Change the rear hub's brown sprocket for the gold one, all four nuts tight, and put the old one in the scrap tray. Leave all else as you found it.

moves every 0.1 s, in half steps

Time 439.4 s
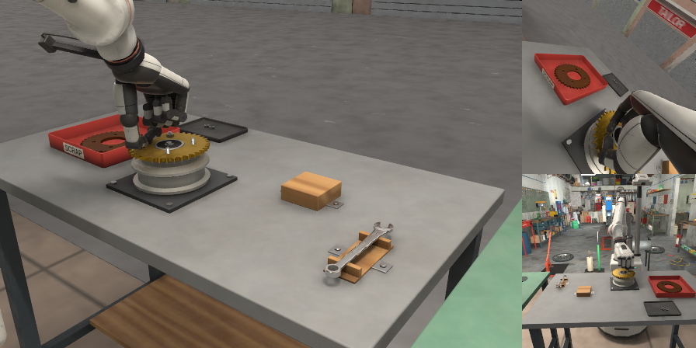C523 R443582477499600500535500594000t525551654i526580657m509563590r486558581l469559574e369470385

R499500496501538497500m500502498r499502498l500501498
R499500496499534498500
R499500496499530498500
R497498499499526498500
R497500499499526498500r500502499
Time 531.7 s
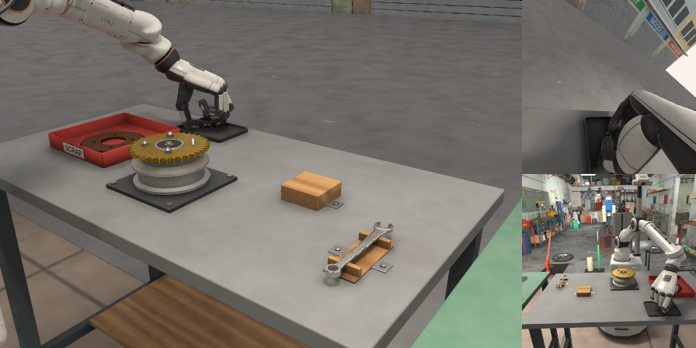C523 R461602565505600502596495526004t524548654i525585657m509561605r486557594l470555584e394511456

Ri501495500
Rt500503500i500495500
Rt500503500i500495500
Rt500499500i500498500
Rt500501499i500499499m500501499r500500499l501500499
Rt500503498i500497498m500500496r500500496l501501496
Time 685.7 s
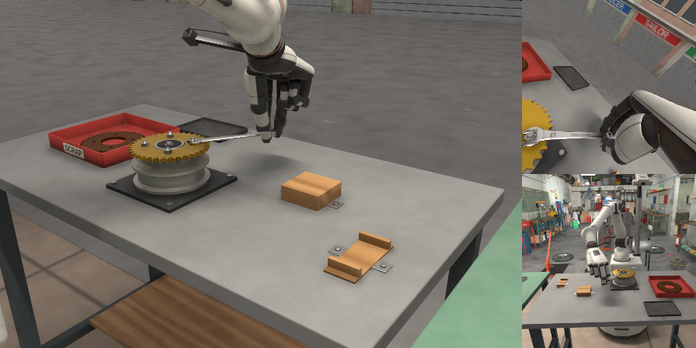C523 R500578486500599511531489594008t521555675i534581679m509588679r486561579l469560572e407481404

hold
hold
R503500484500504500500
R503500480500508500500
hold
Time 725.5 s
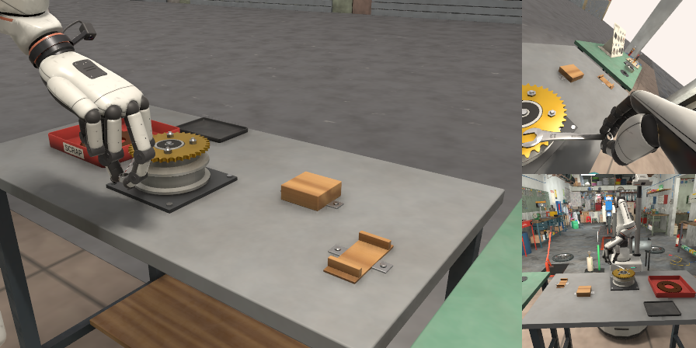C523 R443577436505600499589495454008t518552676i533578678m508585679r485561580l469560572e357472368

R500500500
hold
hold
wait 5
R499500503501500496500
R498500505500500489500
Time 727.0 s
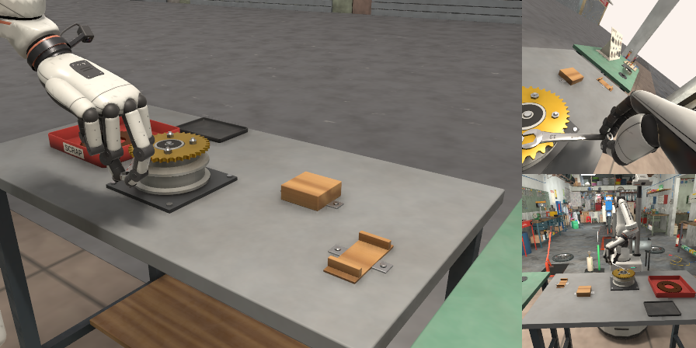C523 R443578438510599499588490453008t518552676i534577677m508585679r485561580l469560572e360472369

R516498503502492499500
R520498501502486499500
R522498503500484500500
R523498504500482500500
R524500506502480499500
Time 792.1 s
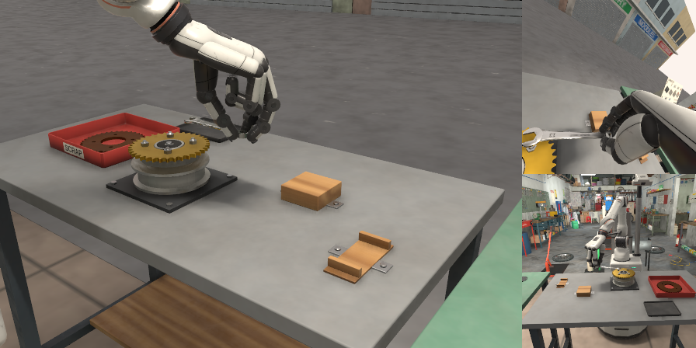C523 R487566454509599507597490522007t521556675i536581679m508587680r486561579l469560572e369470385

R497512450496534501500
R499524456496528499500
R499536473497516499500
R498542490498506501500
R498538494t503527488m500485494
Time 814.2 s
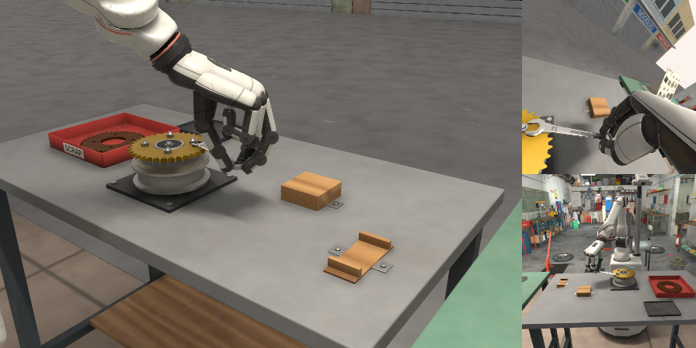C523 R487577447506600502598494517009t521550676i534577678m509584678r486561580l469559572e371470387

R512498510500492500500
R516498514500486500500
R516498515500484500500
R516498515502482499500
R516498515502480499500
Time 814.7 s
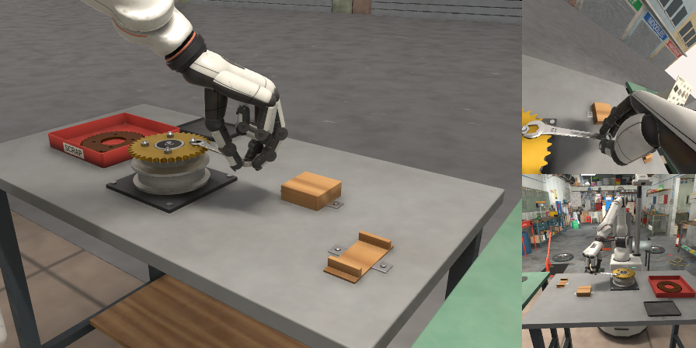C523 R491577451505600502595494530009t521550676i534577678m509584678r486561580l469559572e376470389

R514498514502482499500
R511498513502486499500
R502498506502492499500
hold
hold
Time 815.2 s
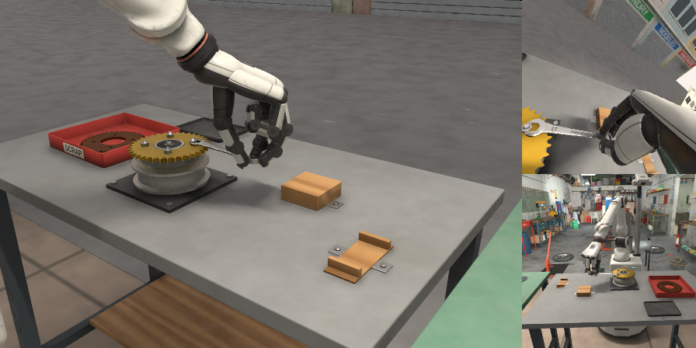C523 R493577454505600503591494540009t521550676i534577678m509584678r486561580l469559572e379471390

R497498499
hold
hold
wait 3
R494498500
R490498502
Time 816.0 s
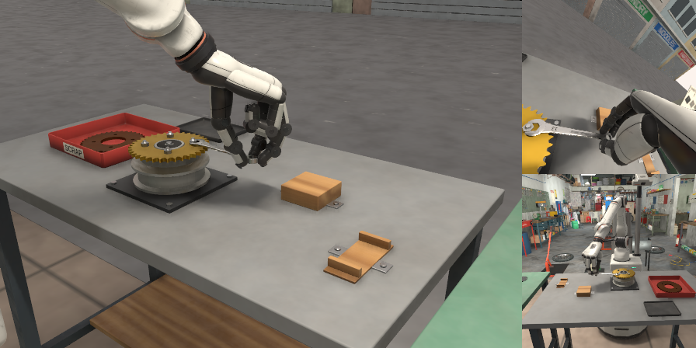C523 R492577454505600503591494540009t521550676i534577678m509584678r486561580l469559572e378471390

R489502504
R489504504
R489500498500506500500
R488496490500512500500
R485496488501514502500t505528489m499485493
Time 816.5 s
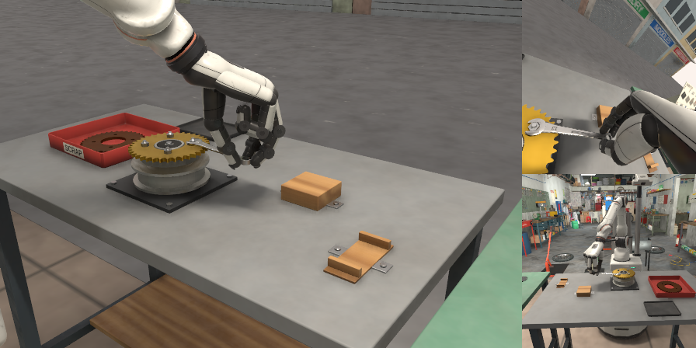C523 R489578453506600503594494534009t521551676i534578678m509584678r486561580l469559572e376470389

R483498487501514502500
R483500487498514501500
R480500486498516501500
R477502485498516501500t504524491i496482493m499483492
R477500485499514503500
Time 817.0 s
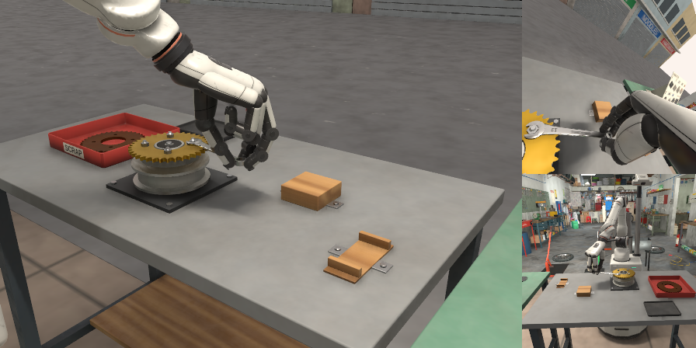C523 R486577451507600503597493522008t522554675i535581679m508586678r486561580l469559572e372470388

R483500489499508503500
Rt504521492i494479492m500481491
hold
hold
R487502492499504503500
R483502489499506503500
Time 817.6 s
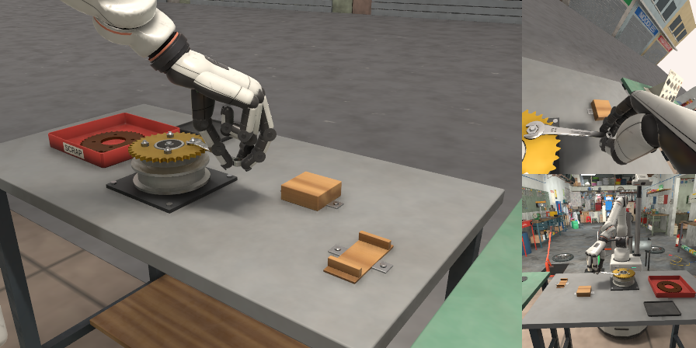C523 R485577450506600503598493519008t522554675i535581679m509586678r486561580l469559572e371470387

hold
hold
R492500495499502503500
hold
hold
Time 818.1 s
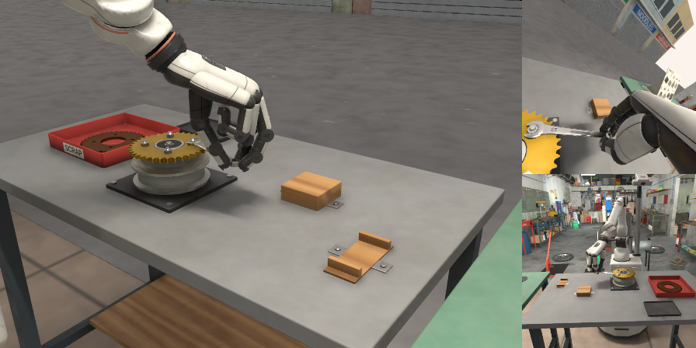C523 R484577450506600503598494517008t522554675i535581679m509586678r486561580l469559572e370470387

R487502494498504501500
R484502491498506501500
R487502492499506503500
R489502493t502524491i496482493m499483493
hold
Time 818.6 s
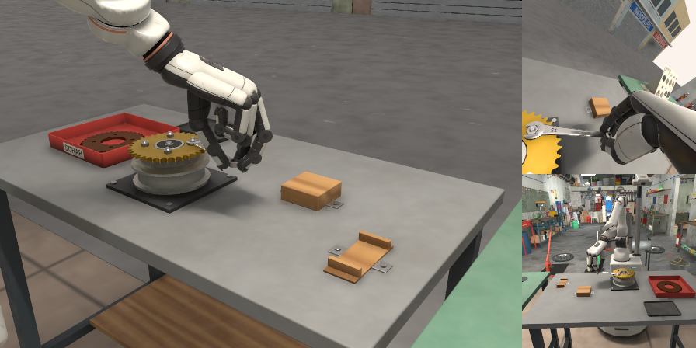C523 R484577449506600502599493514008t522555675i535582679m509587679r486561580l469559572e370470386

hold
R487502492501504502500
R484502491501506502500
hold
R487502492
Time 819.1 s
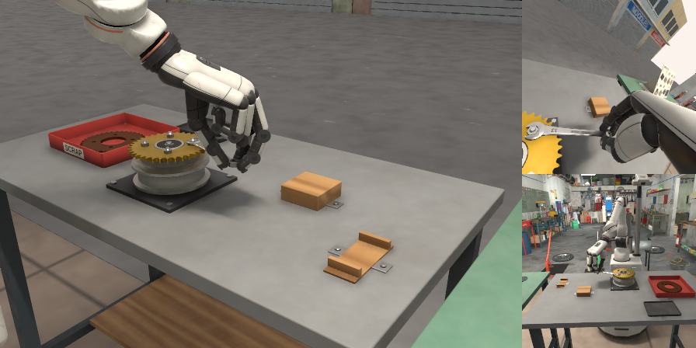C523 R483577449507600503599493512007t522558675i536584680m508589680r486561580l469559572e369470386

R488502491497502503500
hold
R488504491499502503500
hold
hold
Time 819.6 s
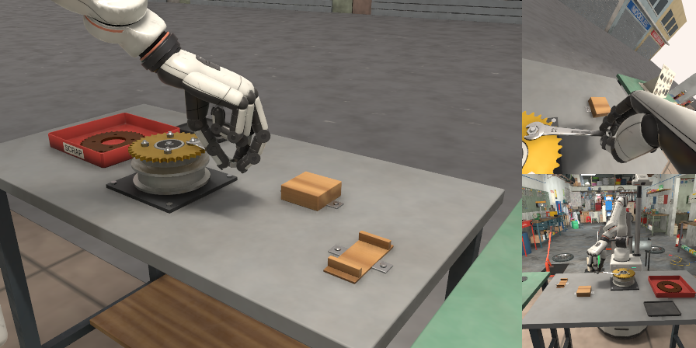C523 R483577449507600503599493511007t523558674i536584680m508589680r486561580l469559572e369470386

R497502497499494503500
R507502502499486503500
R510502505499484503500
R513500506499486503500
R512500504500488500500t502524490m500484493
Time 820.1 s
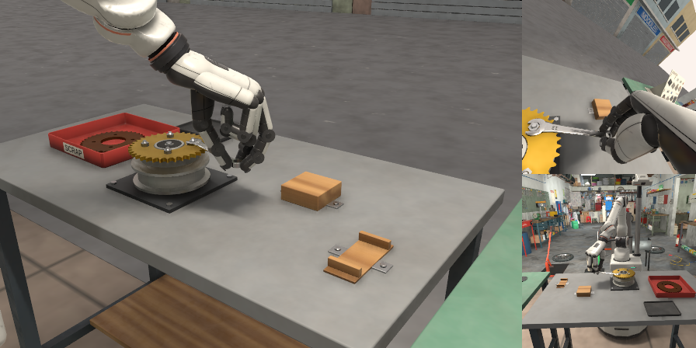C523 R485578450506600502598494521007t522555675i535582679m508586679r486561580l469559572e372470387

R508498499i496483494m500485493
R507498495
R506498494
R508498493
R509498490
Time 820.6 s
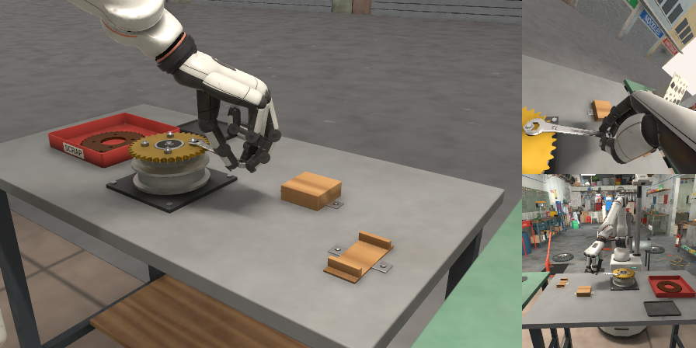C523 R487578450506600502597494524007t523555675i536582679m508586679r486561580l469559572e373470388

R511498490500498500500
R511496490
hold
R501498497
R499498498
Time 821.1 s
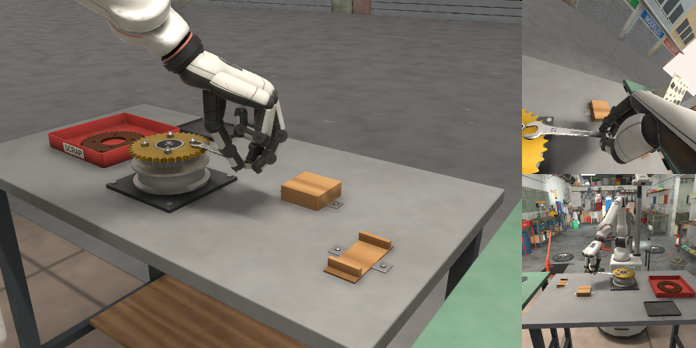C523 R490577448505600502597494525007t522555675i536581679m508586679r486561580l469559572e374470388

hold
hold
R498484501500504500500
R499466498500508500500
R506450487500516500500
R515448471500524500500
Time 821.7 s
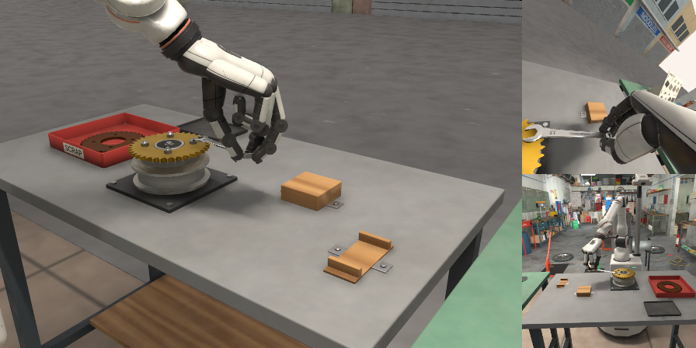C523 R490571447506600502598494519007t522555675i536581679m508586679r486561580l469559572e372470387

R527462452500538500500
R538482435500548500500
R546494426499556498500
R548496421499560498500
R548496421497560499500t503526489i495485494m500486494
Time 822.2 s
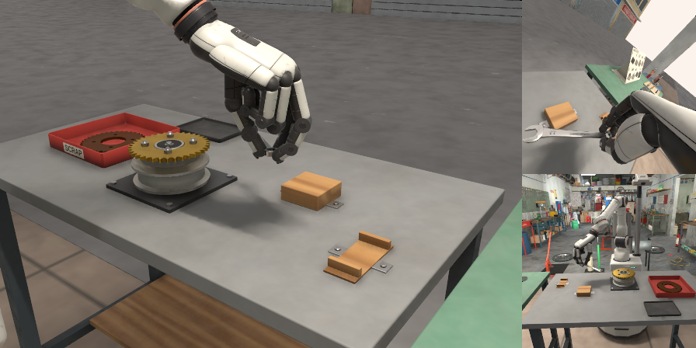C523 R501566430507600501596494474007t522555675i536581679m508586679r486561580l469559572e375470389

R549498418497562499500
R549498418497562499500
R549500418497562499500
R549504418495562498500
R548514421495562498500
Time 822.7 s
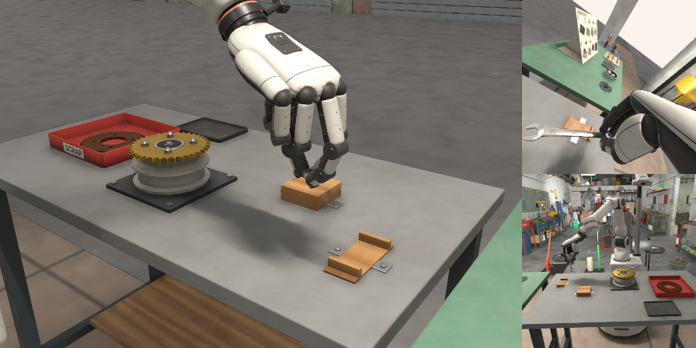C523 R513565410507600498570494429008t522555675i535581679m509586679r486561580l469559572e392474395

R539544437497550499500
R528576454497536499500
R515594471497520499500
R505590490
R497574499
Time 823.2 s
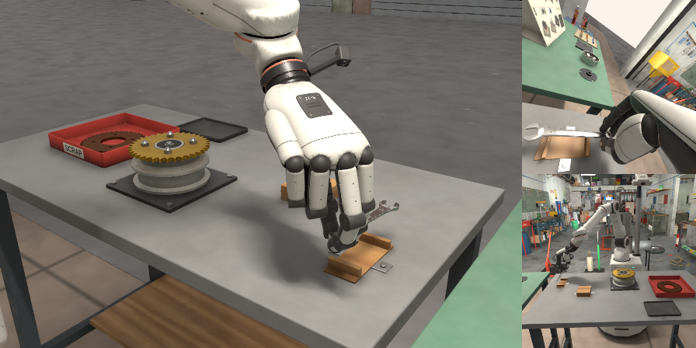C523 R521582397506600495542493409008t522555675i535581679m509586679r486561580l469559572e409481399

R496556499
R497538499
R497526499500500500500
R497514499
hold
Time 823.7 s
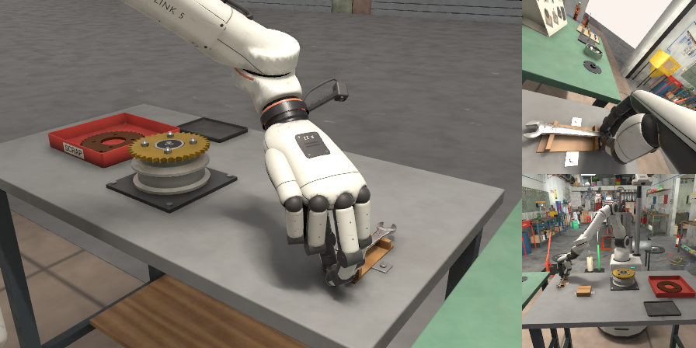C523 R521595397506600494542492410007t522555675i535581679m509586679r486561580l469559572e413483400

hold
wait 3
Rt501513495i498492497m500493497
Rt499500500i500499500m500499500
Rt500499500i500501500m500501500
Rt500499500i500502500m500501500
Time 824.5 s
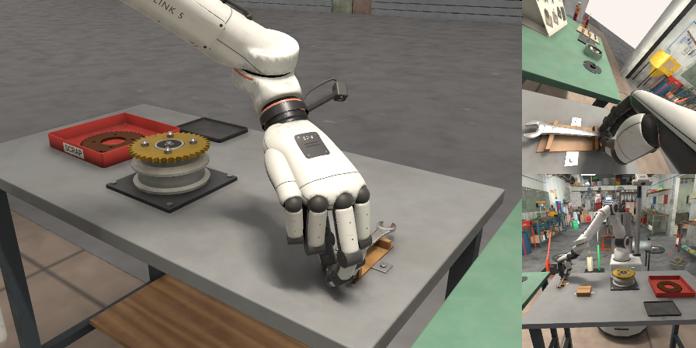C523 R521595397506600494542492410010t522554675i536583679m509587680r486561580l469559572e413483400

Rt500499500i499502500m500502500
Rt500498500i499503500m500503500
Rt500490501i500509499m500508499r500497504l501498503
Rt500485501i499511498m500508498r500496505l501496505
Rt500489501i499509499m500504499r500498509l500499506
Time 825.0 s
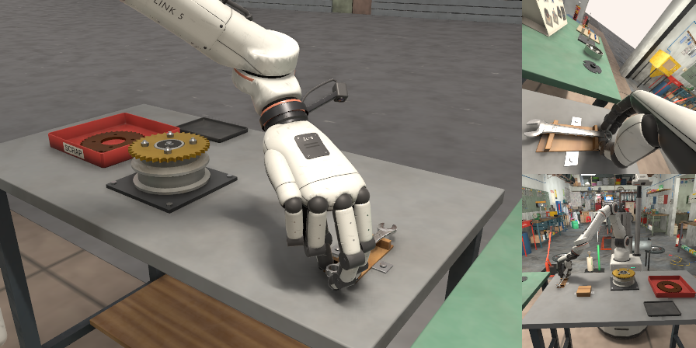C523 R521595397506600494542492409028t521544676i535592678m509595679r486558583l469557575e413483400

Ri499503500m500499500r500499506l500499504
Rt501497501m500498500
Rr500500503l501500502
R498484501i500499500r500500503l501500502
R498460501t502498500r500500503l501500502
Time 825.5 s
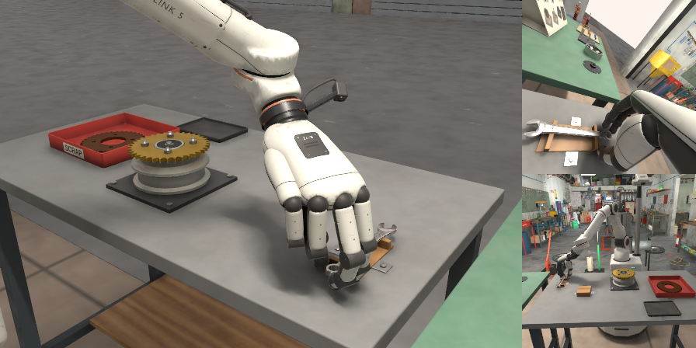C523 R521594397506600494542492410035t520538677i534595678m509594678r486557591l469556581e413483400

R497434497t502499500r500500503l500500502
R493416492t500501500l500500503
R489412487
R488414485
R488428485l501499501
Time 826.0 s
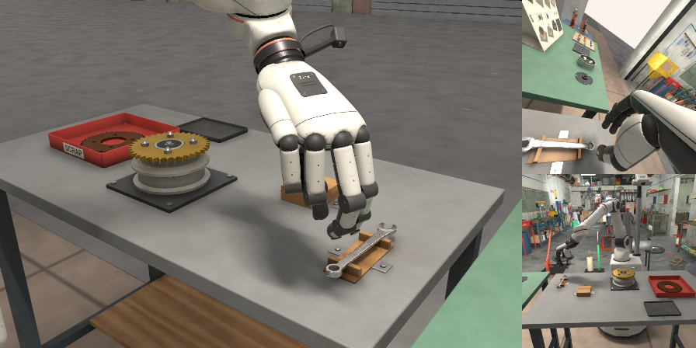C523 R519573394506600494542492410035t522538677i534594678m509594678r486557594l469556584e403478396

R490446489
R494466494
hold
hold
hold
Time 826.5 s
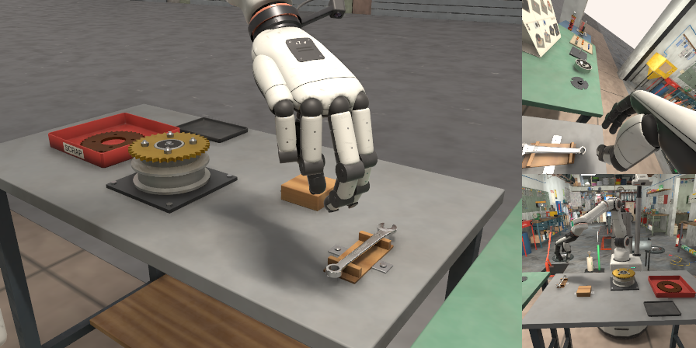C523 R518565393506600494542492410034t522538677i534594678m509594678r486557594l470555585e400476395

R497498499
R497498499
hold
R497498499
hold
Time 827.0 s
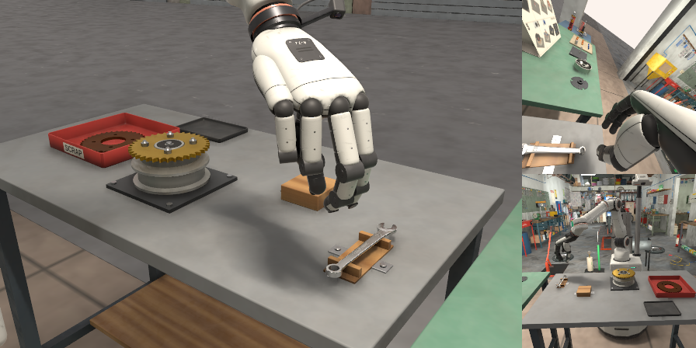C523 R518565393506600494542492410034t522538677i534594678m509594678r486557594l470555585e400476395

hold
hold
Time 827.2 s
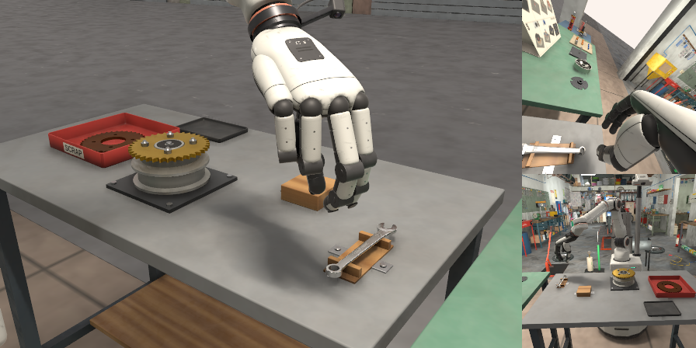C523 R518565393506600494542492410034t522538677i534594678m509594678r486557594l470555585e400476395

hold
hold
hold
hold
hold
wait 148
done
